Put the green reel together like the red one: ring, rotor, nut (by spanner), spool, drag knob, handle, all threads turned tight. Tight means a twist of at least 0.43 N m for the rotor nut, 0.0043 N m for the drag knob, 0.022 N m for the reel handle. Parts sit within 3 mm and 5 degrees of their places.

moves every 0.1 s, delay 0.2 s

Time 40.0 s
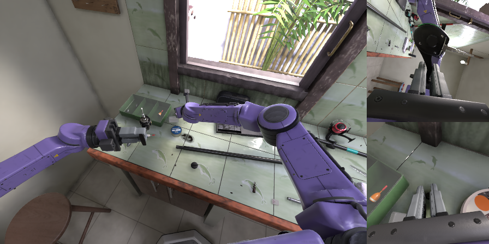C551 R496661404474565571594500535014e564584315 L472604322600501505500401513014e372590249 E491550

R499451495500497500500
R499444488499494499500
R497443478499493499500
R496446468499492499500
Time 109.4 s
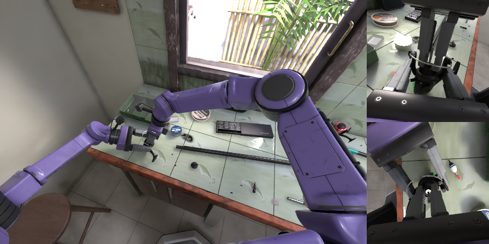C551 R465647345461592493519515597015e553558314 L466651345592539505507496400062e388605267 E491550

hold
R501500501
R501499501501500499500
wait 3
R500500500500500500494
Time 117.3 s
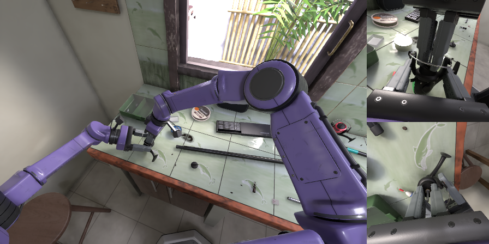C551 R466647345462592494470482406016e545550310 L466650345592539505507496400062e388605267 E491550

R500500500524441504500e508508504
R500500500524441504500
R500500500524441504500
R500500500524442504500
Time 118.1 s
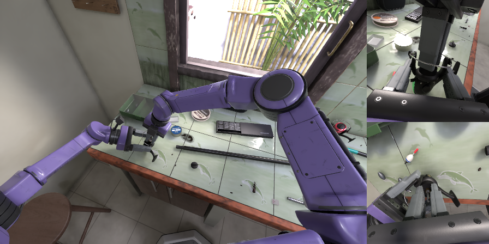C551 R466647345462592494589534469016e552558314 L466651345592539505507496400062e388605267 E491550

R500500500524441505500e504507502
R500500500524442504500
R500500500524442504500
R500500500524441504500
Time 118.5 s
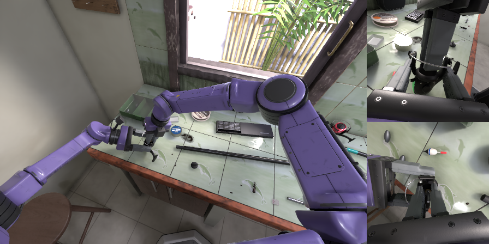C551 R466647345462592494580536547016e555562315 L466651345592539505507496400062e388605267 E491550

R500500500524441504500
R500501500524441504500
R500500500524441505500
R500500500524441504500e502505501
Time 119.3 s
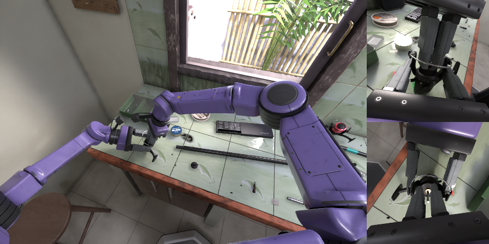C551 R466647345462592494451486586016e557566315 L466651345592539505507496400062e388605267 E491550

R500502500523444504500
R499501501515462503500
R499501500507482501500
R500501500502495500500
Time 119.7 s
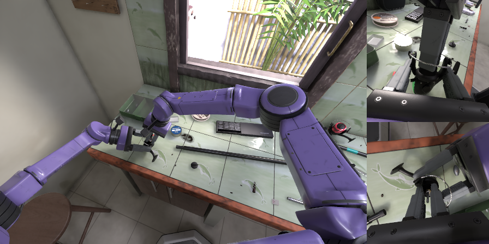C551 R466648345462592494410464524016e558569316 L466651345592539505507496400062e388605267 E491550

R500501499500499500493
hold
R500501499498504499500
R500501500491521498500e498495499
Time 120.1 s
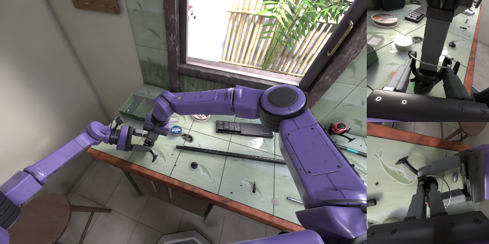C551 R466648345462592494408462507009e559569316 L466651345592539505507496400062e388605267 E491550

R500501500483540497500
R500501500478554496500
R500501500476558496500
R500501500476559496500
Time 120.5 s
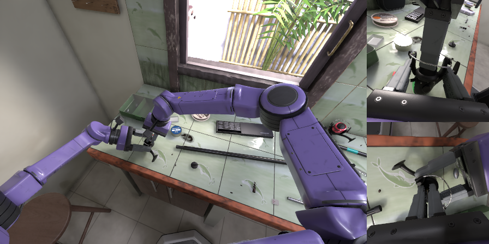C551 R466647345462592494411465531009e558568316 L466651345592539505507496400062e388605267 E491550

R499501500476559496500
R499501500476559495500e494493499
R499500500476558496500
R499501500476559496500
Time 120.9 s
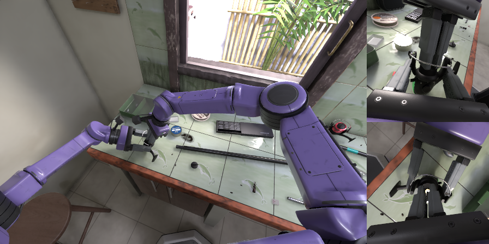C551 R466647345462592494466492594009e557566315 L466650345592539505507496400062e388605267 E491550

R500501500476559496500 L500501500
R500501500476559496500e494492499
R500501500477555496500
R500501500484538497500
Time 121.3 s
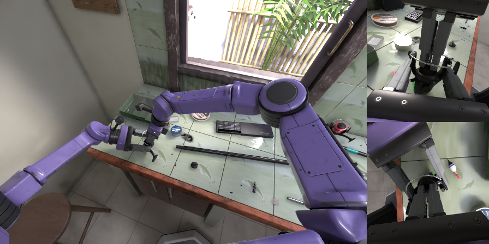C551 R466647345462592494529518594009e556564315 L466650345592538505507496400062e388605267 E491550

R500501500492519498500
hold
hold
hold
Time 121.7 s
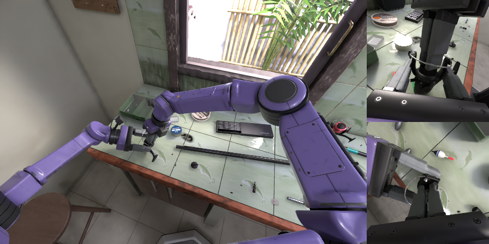C551 R466647345462592494572534560009e555562315 L466651345592539505507496400062e388605267 E491550

R500501501492520498500
R500501501483540497500
R500501501477555496500
R500501501476558495500e492489497
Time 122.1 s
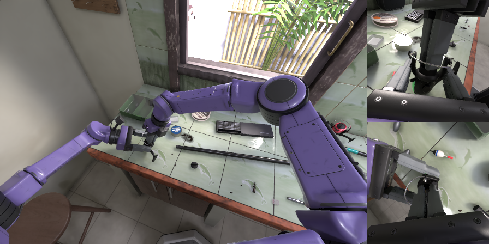C551 R466647345462592494576535555009e555562315 L466651345592539505507496400062e388605267 E491550

R500501501476559495500
R500501501476559495500
R500501500476559495500
R500501501476559495500
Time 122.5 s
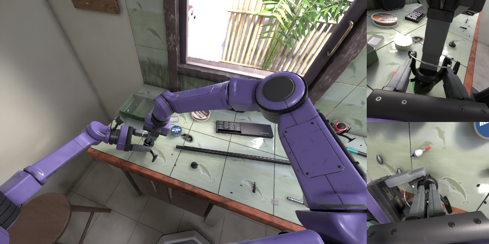C551 R465648345462592494591537481009e553559314 L466651345592539505507496400062e388605267 E491550

R500501500476559495500e489488495
R500501500476558496500
R500501500476558496500
R500501500476558495500
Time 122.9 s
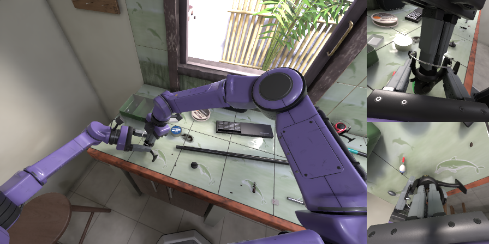C551 R465648345462592494552516416009e550556313 L466651345592539505507496400062e388605267 E491550

R500501500475559495500
R500501500477556495506e486488493
R500501500484538497500
R500501500493518498500
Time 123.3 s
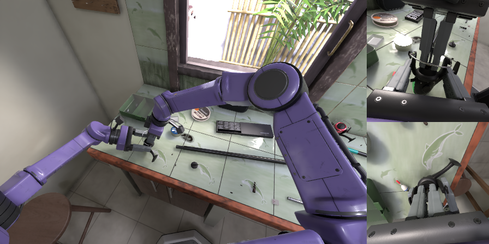C551 R465647345462592494482486403009e547552311 L466651345592539505507496400062e388605267 E491550

hold
R500501501501497500500
R500500500508479501500
R500500500516460503500
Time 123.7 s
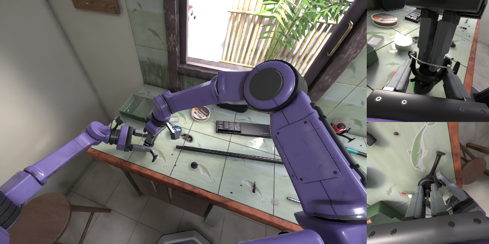C551 R466648345462592494450474417016e544550310 L466651345592539505507496400062e388605267 E491550

R500499500522446504500
R500500500524442504500
R500500501524442504500e509509504
R500500500524442504500
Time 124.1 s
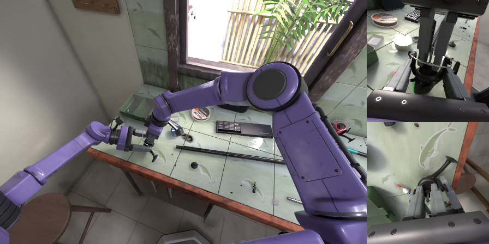C551 R466648345462592494488488401015e547552311 L466651345592539505507496400062e388605267 E491550

R500500501524441504500
R500500500524441504500
R500500500524441504500
R500500500524441504500
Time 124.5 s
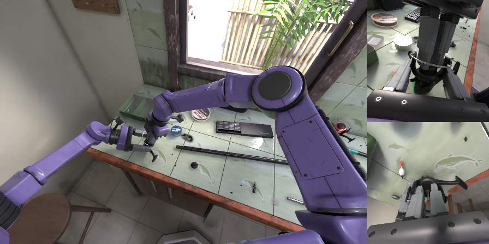C551 R466647345462592494558518420015e551556313 L466651345592539505507496400062e388605267 E491550

R500500500524441504500e506508502
R500500501524442505500
R500500500524442505500
R500500500524441505500
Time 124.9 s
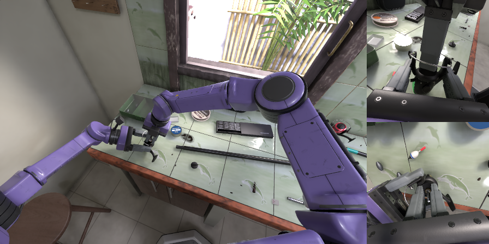C551 R466647345463593494592537489015e553560314 L466651345592539505507496400062e388605267 E491550

R500500500524441504500
R500501500524441504500e502505501
R499500500524441504500
R500500500524441504500
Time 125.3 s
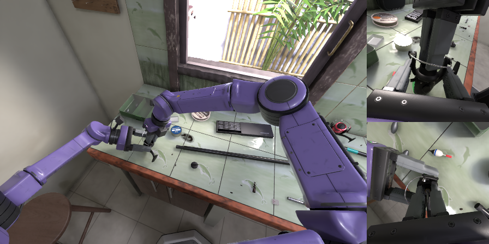C551 R466647345462592494570533564015e556563315 L466651345592539505507496400062e388605267 E491550

R500500500524442504500
R500500501524442505500
R500501500524441504500
R500500500524441504500
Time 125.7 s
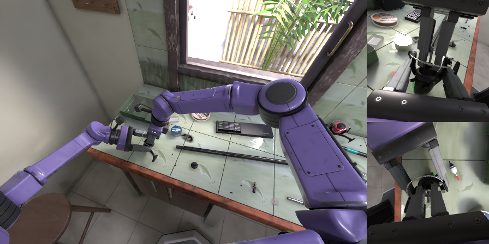C551 R466647345462592494505509600015e557565315 L466651345592539505507496400062e388605267 E491550

R500500500524441504500
R500500500524441504500
R500501500524441504500e501502500
R499501500523445504500
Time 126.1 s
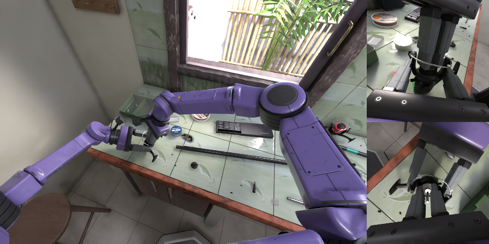C551 R466647345462592494437479574015e558567316 L466651345592539505507496400062e388605267 E491550

R499501500516462503500
hold
hold
R500501500500499500493
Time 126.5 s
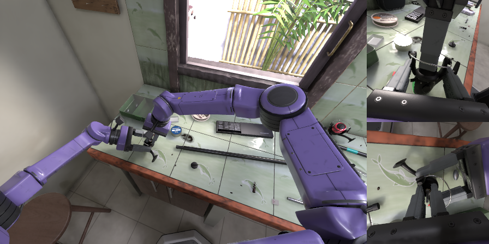C551 R466648345462592494408463512015e558568316 L466651345592539505507496400062e388605267 E491550

hold
R500501500498503499500
R500501500491521498500
R500501500483540497500
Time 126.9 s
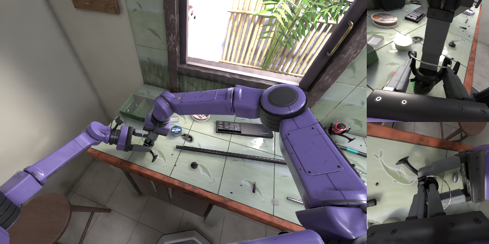C551 R466648345462592494408462507009e558569316 L466651345592539505507496400062e388605267 E491550

R500501500478554496500
R500501500476558496500
R500501500476560496500e498493499
R500501500476559496500
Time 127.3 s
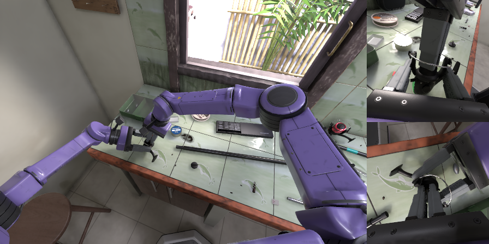C551 R466648345462592494418469548009e558568316 L466651345592539505507496400062e388605267 E491550

R500501500476559496500
R500501500475559496500
R500501500475559496500
R500500500476559495500e494492499
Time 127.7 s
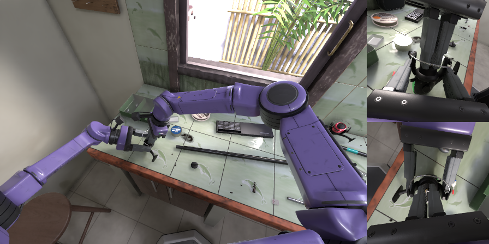C551 R466647345462592494474495596009e557566316 L466651345592539505507496400062e388605267 E491550

R499500500476558495500
R499500500476559495500
R500501501476559496500e495491498
R500501501476559496500
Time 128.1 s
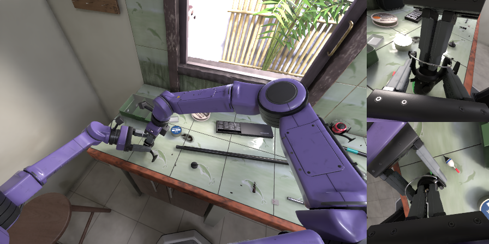C551 R466648345462592494546525585009e556564315 L466651345592538505507496400062e388605267 E491550

R500501501476559496500
R500501500476559495500
R500501500476559495500
R500501500476558496500e491489497
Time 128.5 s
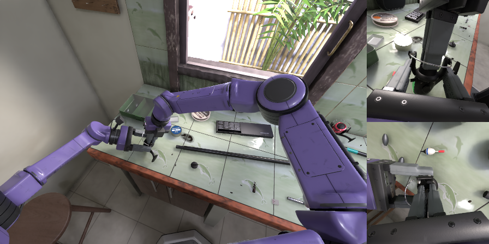C551 R466647345462592494590539521009e554561315 L466651345592539505507496400062e388605267 E491550

R500501500476558496500
R500501501477555496500
R500501501484538497500
R500501501492519498500
